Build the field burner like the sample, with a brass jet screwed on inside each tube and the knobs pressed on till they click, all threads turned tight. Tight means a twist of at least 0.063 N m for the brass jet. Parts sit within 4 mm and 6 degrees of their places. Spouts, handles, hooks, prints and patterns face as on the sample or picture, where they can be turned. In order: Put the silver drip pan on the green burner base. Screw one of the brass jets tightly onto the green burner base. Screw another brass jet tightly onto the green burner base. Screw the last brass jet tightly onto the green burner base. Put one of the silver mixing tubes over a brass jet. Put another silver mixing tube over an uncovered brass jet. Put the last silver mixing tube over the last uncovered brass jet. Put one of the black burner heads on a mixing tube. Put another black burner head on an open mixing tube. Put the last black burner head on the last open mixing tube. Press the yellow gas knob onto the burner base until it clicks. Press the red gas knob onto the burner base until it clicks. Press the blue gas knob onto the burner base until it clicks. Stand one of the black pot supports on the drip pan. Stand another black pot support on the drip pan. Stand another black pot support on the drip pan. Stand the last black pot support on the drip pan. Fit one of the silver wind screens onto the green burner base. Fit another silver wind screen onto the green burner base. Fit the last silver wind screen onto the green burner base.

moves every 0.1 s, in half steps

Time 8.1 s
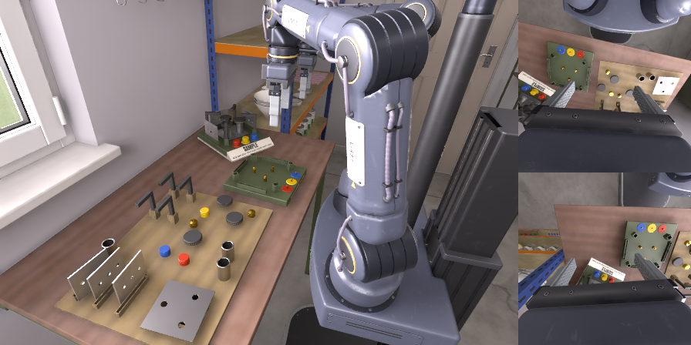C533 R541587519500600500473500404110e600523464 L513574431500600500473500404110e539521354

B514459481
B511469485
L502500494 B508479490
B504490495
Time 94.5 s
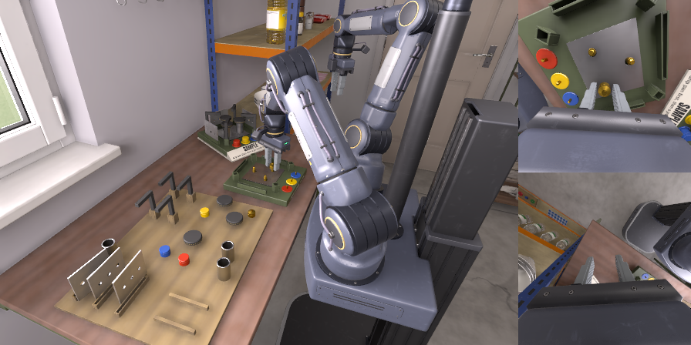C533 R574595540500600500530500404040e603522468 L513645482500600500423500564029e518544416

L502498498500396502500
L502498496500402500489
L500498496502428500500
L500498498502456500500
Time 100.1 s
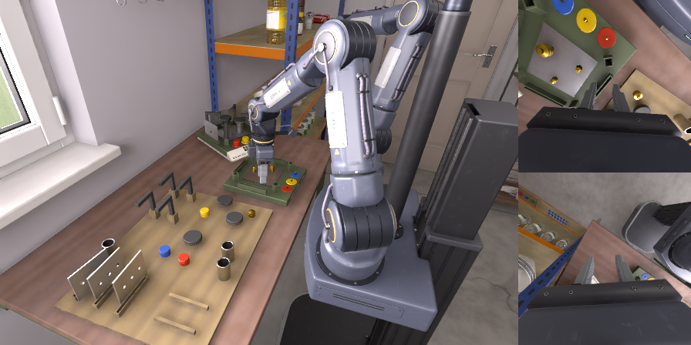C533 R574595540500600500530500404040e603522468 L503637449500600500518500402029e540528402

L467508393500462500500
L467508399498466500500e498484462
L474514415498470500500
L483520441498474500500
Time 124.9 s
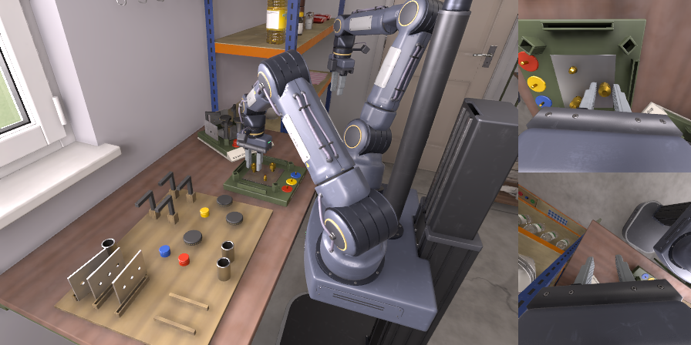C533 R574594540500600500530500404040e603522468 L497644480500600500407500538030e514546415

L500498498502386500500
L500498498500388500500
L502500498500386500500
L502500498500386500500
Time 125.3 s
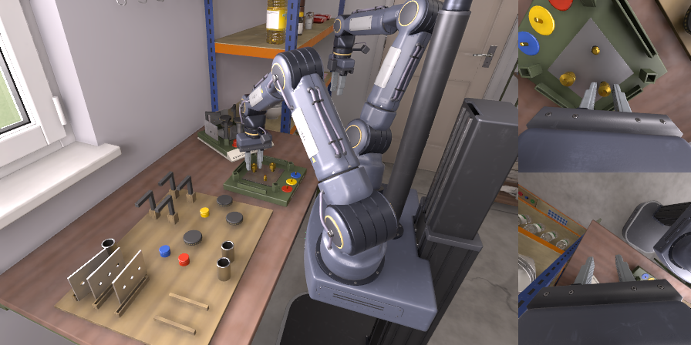C533 R574595540500600500530500404040e603522468 L497644480500600500410500456030e521544418

L502498496500386500500
L502498498500388500500e543500520
L502500498500388500500
L502500498500388500500
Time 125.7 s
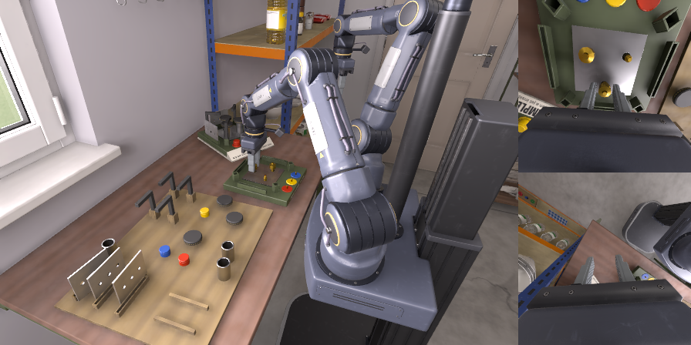C533 R574595540500600500530500404040e603522468 L497645480500600500471500404030e529544422

L500498496500388500500
L500498498500386500500
L502498498502388500500
L502498498502388500500
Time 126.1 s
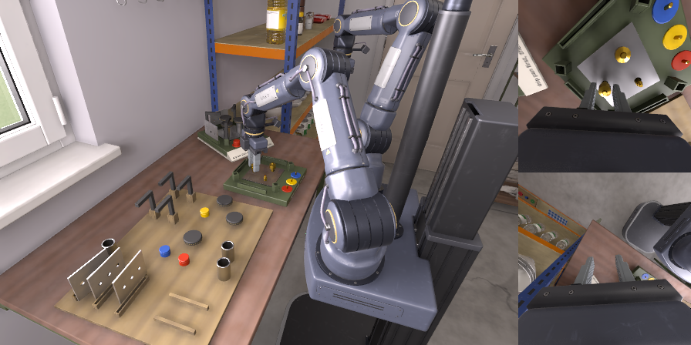C533 R574595540500600500530500404040e603522468 L497644480500600500552500414030e537545426

L502500496500388500500
L500500498500386500500e541518524
L500498498500388500500
L502498498500390500488
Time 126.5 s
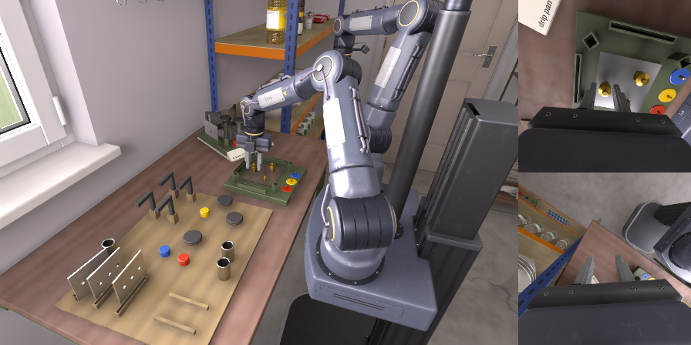C533 R574595540500600500530500404040e603522468 L497644480500600500598500480030e545548430

L502498498500410500500
L500498498500434502500
L500500496500464500500
L500500496500488500500
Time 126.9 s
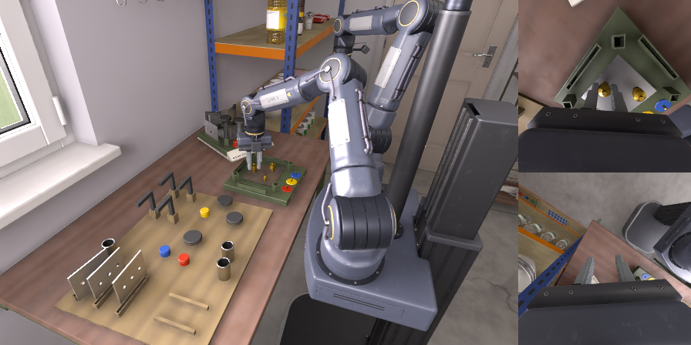C533 R574595540500600500530500404040e603522468 L497644480500600500598500522022e549551432

hold
hold
L500500496500500500494
hold
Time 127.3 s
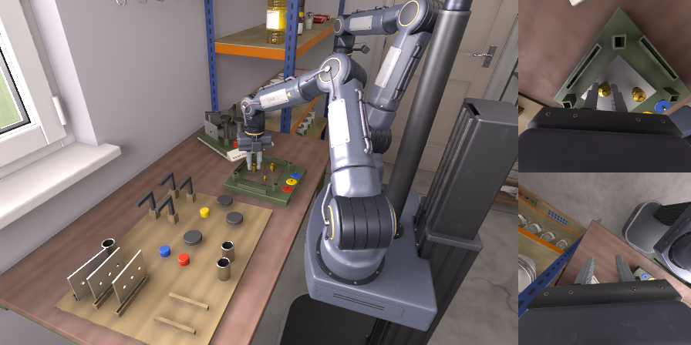C533 R574595540500600500530500404040e603522468 L497644480500600500598500522022e549551432

hold
L500500496500516500500
L500500496500534500500
L500500496500566500500
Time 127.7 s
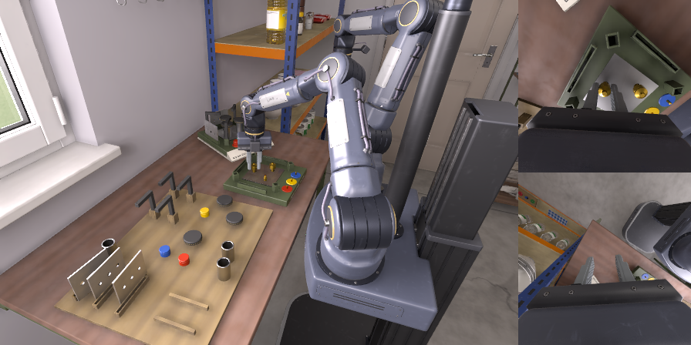C533 R574595540500600500530500404040e603522468 L497644480500600500600500505022e548550432

L500500496500594500500
L500500496500612500500
L500500496500614500500
L500500496500614500500e471490485
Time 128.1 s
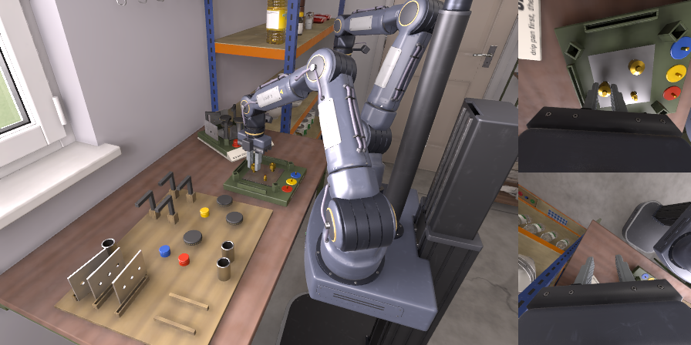C533 R574595540500600500530500404040e603522468 L497644480500600500573500431022e541547428

L500500496500612500500
L500500496500612500500
L500500496500614500500
L500500498500612500500
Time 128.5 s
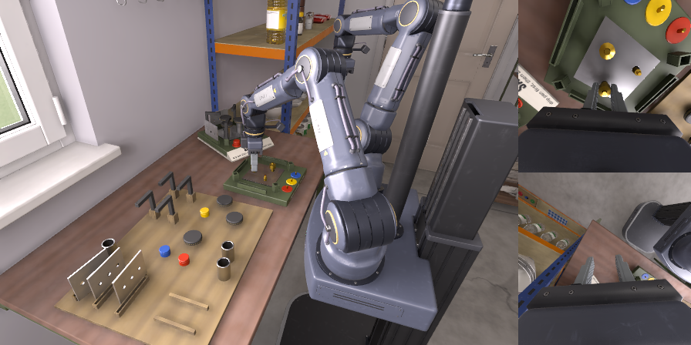C533 R574595540500600500530500404040e603522468 L497644480500600500499500400022e534545424

L500500498500612500500
L500500498500614500500
L500500498500614500500
L500500498500612500500
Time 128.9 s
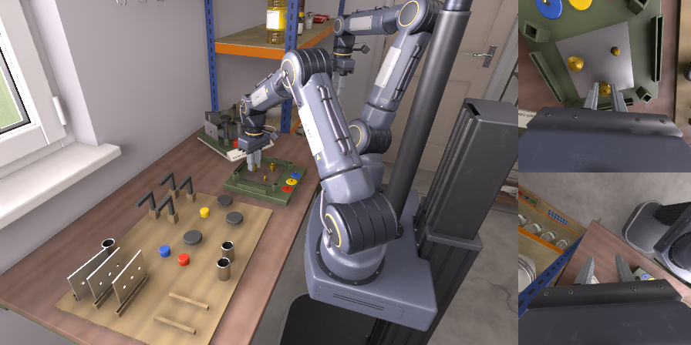C533 R574595540500600500530500404040e603522468 L497644480500600500426500433022e526544420

L500500498500614500500
L500500498500614500500
L500500498500612500500
L500500498500612500500
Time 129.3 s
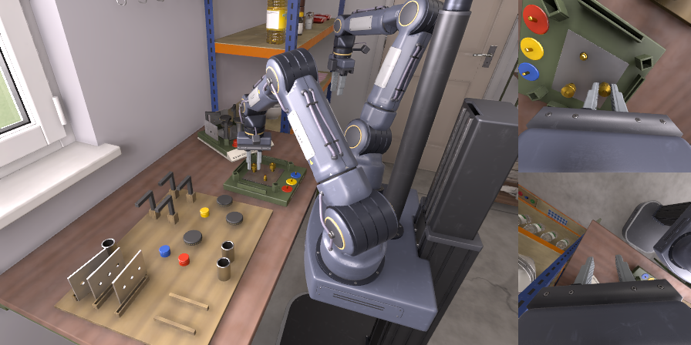C533 R574594540500600500530500404040e603522468 L497645480500600500401500511022e518545416

L500500498500612500500
L500500498500612500500
L500500498500614500500
L500500498500614500500
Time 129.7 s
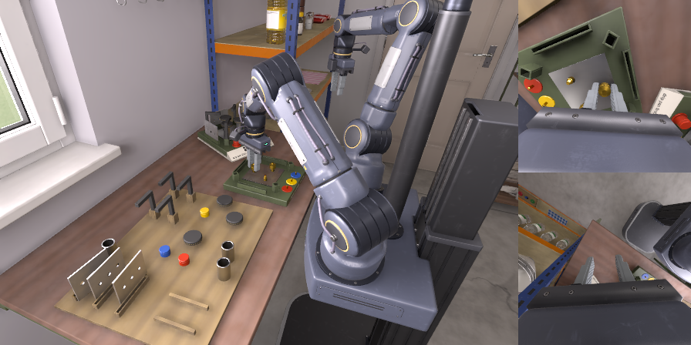C533 R574595540500600500530500404040e603522468 L497645480500600500441500581022e510547413

L500500498500614500500e473512489
L500500498500612500500
L500500498500612500500
L500500498500614500500
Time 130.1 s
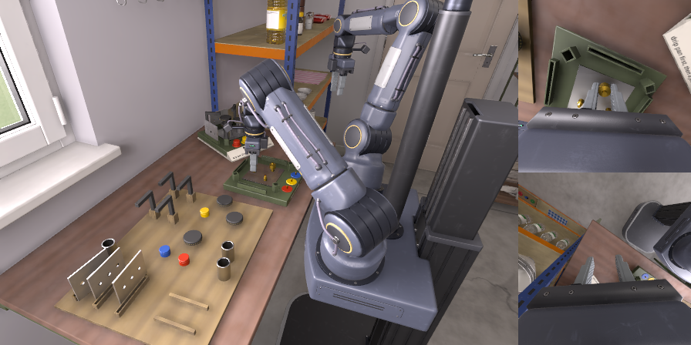C533 R574594540500600500530500404040e603522468 L497645480500600500520500598022e504550411

L500500498500606500500
L500500498500580500500
L500500498500552500500
L500500498500524500500
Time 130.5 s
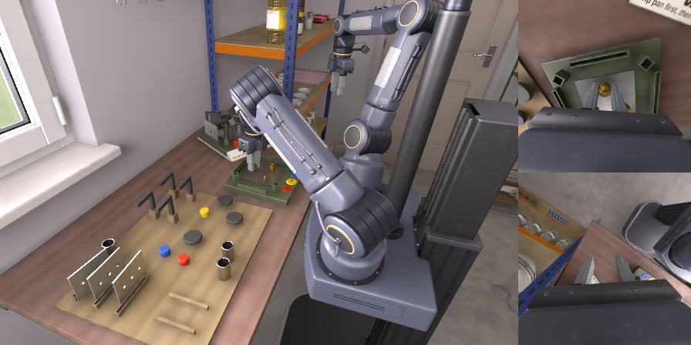C533 R574594540500600500530500404040e603522468 L497645480500600500565500576022e500553409

hold
hold
L500500498500512500500
L500500498500528500500
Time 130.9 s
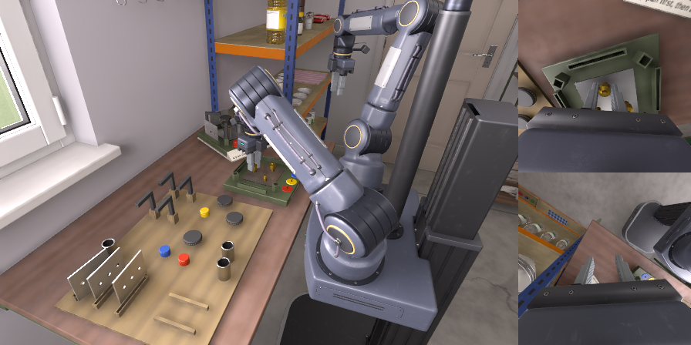C533 R574595540500600500530500404040e603522468 L497645480500600500571500570022e499554409

L500500498500560500500
L502500496500584500500
L502500496500574500500
L500500496500546500500
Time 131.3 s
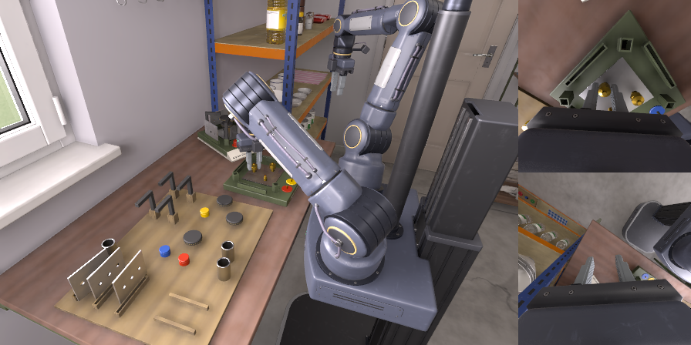C533 R574594540500600500530500404040e603522468 L497645480500600500595500530022e496556408

L500500496500522500500
hold
hold
L500500496500496502510
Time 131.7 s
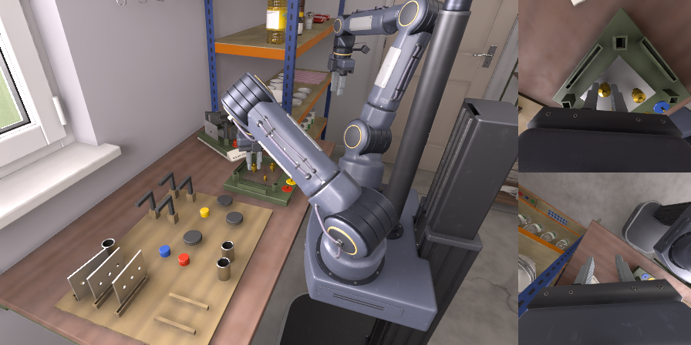C533 R574595540500600500530500404040e603522468 L497645480500600500597500524022e495557407

L500500496500490502507
L500500496500480500500
L502498498500468500500
L504498498500440500500
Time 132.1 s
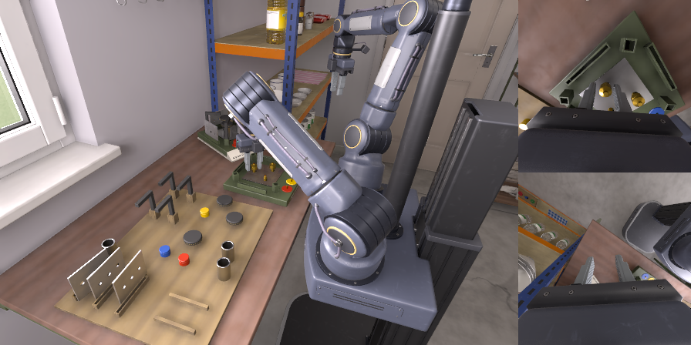C533 R574594540500600500530500404040e603522468 L497645480500600500591500541029e496556408

L504498498500414500500
L502498498500400500500
L500498498500396500500
L500498498500396500500
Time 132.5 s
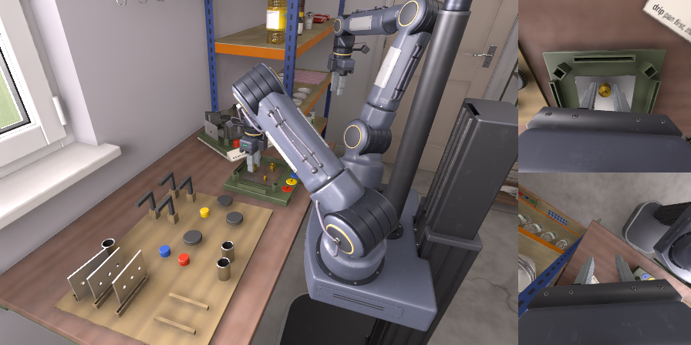C533 R574595540500600500530500404040e603522468 L497645480500600500541500591029e501552409

L502498498500402500489
L502498498500426500500
L502498498500456500493
L500498498500480500500
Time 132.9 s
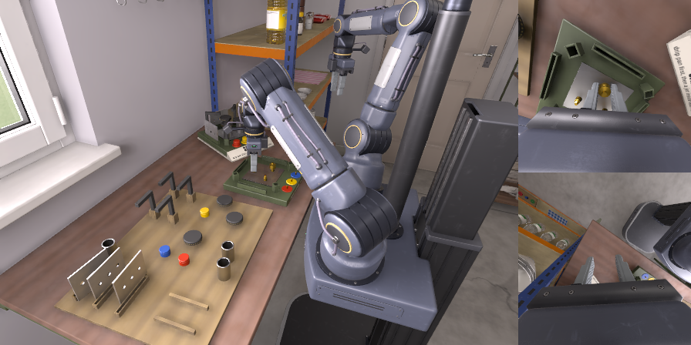C533 R574595540500600500530500404040e603522468 L497645480500600499495501600022e505550411

hold
hold
L500498498500512500500
L500498498500530500500
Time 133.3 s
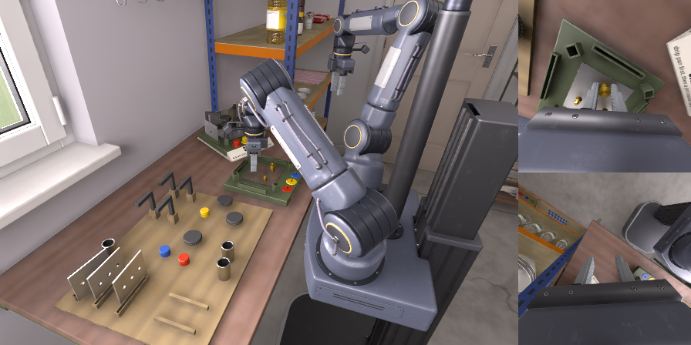C533 R574594540500600500530500404040e603522468 L497645480501600499500501600022e504550411

L500498498500560500500
L500498498500584500500
L500498498500572502500
L502498496500546500500
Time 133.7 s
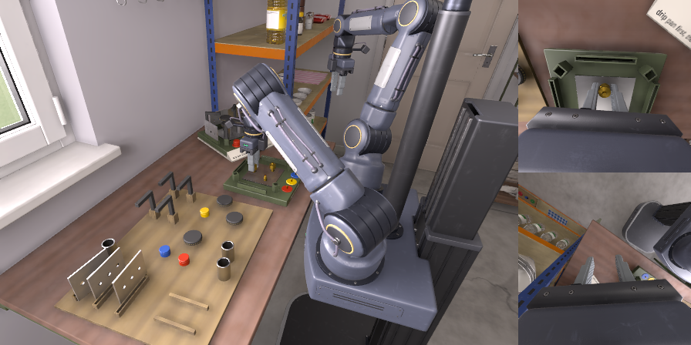C533 R574595540500600500530500404040e603522468 L497645480500600499547501588022e501552410

L504498496500522500500
hold
L502498496500502500504
hold
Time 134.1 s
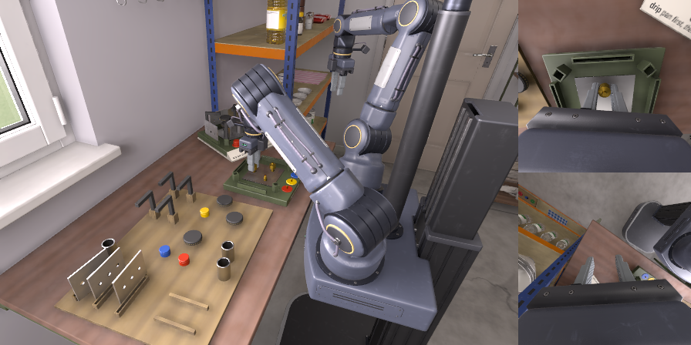C533 R574595540500600500530500404040e603522468 L497645480500600500552500585022e500553409

hold
hold
hold
hold
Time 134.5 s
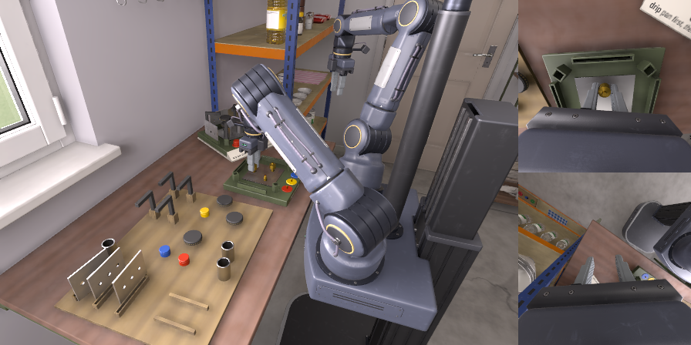C533 R574595540500600500530500404040e603522468 L497645480500600500552500585022e500553409

L502498496500500500510
L502498496500500500507
hold
hold
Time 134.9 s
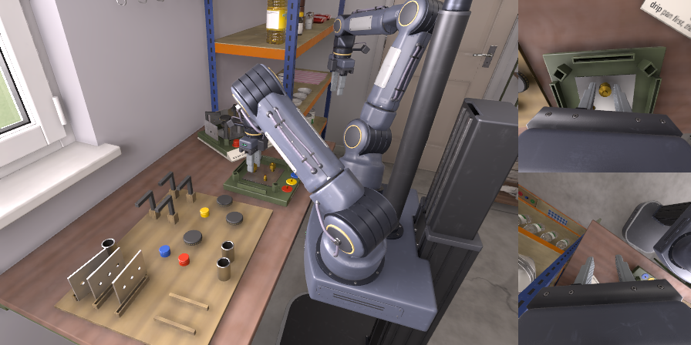C533 R574595540500600500530500404040e603522468 L497645480500600500552500585032e500553409

L502498498500488500500
L502498498500470500500
L502498498500442500500
L500498498500412500500
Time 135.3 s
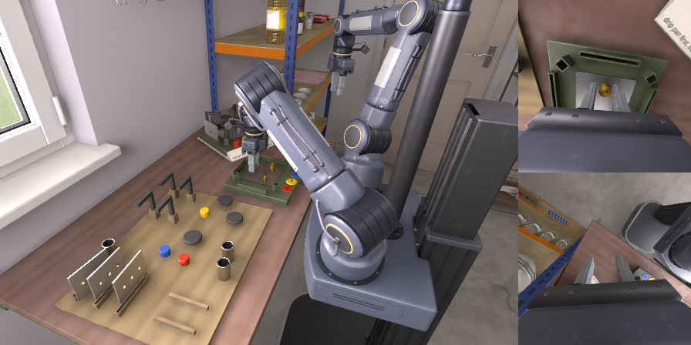C533 R574595540500600500530500404040e603522468 L497645480500600499524501597029e502552410

L500498498502392500500
L502498498502388500500
L502498498500388500500
L502500498500386500500e539484518
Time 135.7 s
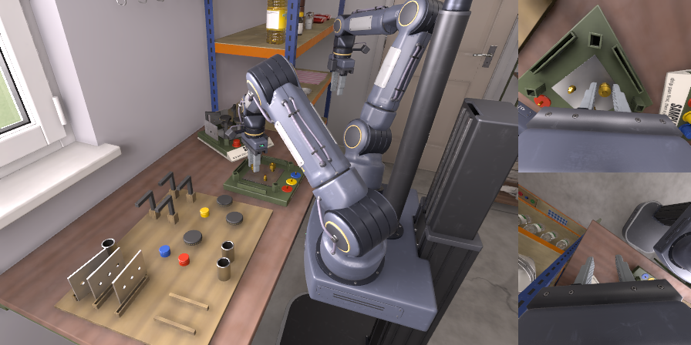C533 R574594540500600500530500404040e603522468 L497645480500600500446500584029e508548412

L502498498500384500500
L502498498500384500500
L500498498500400500500
L500498498500428500500
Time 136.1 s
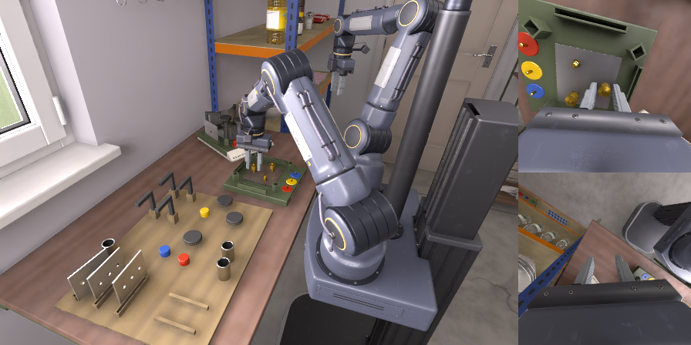C533 R574595540500600500530500404040e603522468 L497645480500600500402500522029e515545415

L500488498500456500500
L500472498500478500500
L495456488500484500500
L485450473500478500500
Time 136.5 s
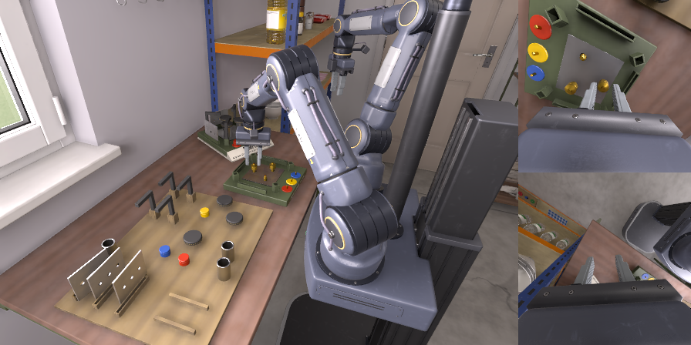C533 R574595540500600500530500404040e603522468 L496638479500600500400500503029e518543414

L470458449500472500500
L453476426500468500500
L442490412500466500500
L436494405500464500500
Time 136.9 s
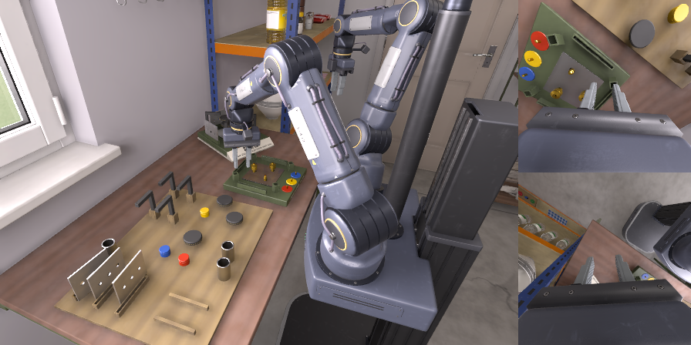C533 R574594540500600500530500404040e603522468 L486634464500600500402500479029e517537404

L438494405500464500503
L438494405500464500500
L438494405500464500500
L440494407500464500500
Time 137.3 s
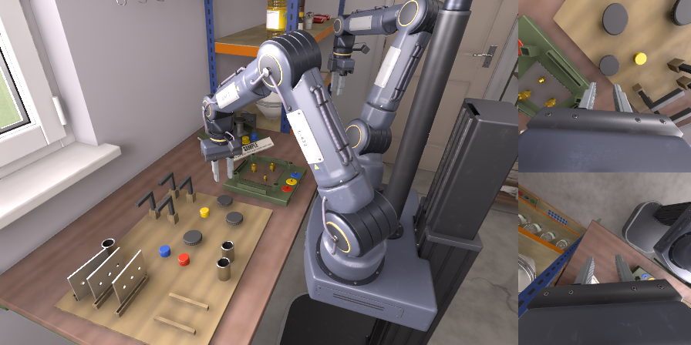C533 R574595540500600500530500404040e603522468 L472633444500600501411501454032e514533392

L436494403500464500500
L438494405498464500500e492494464
L438494405498464500500e493496468
L440494409500466500500
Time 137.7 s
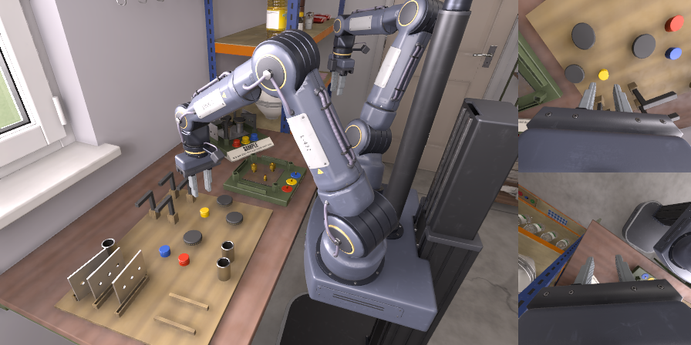C533 R574595540500600500530500404040e603522468 L459632424501600500427501432032e512531384

L436492405500464500500
L438492407500464502500
L438494405500462502500
L440494405500464500500
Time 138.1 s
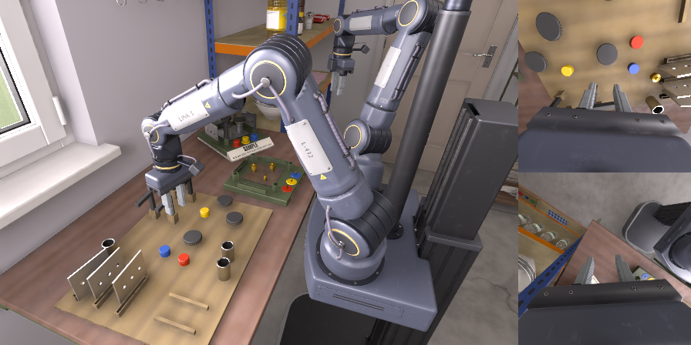C533 R574594540500600500530500404040e603522468 L446631404500600501448501415032e508532376

L438494405498464500500
L438494409498466500500
L442502412500464500500
L446514418500462502500
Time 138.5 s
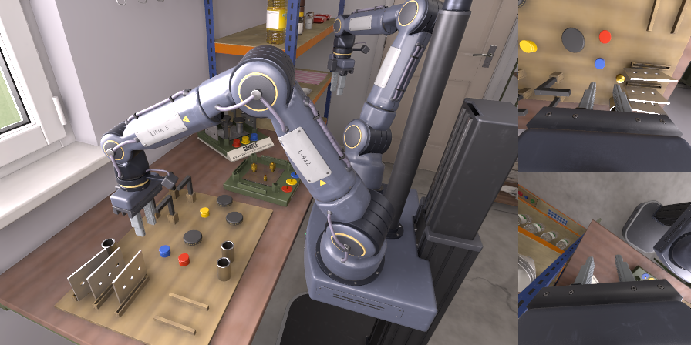C533 R574594540500600500530500404040e603522468 L433631384500600500472500404032e502536371

L459534438500464502500
L476556463500468500500
L489560480500476500500
L498546492
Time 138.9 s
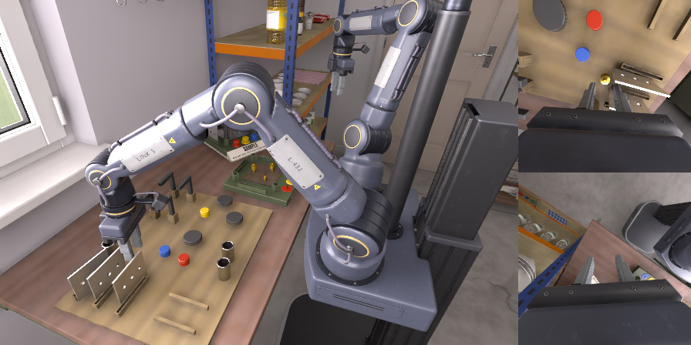C533 R574594540500600500530500404040e603522468 L428642377500600500492500400032e495542371

L502524498
L502512502
hold
hold
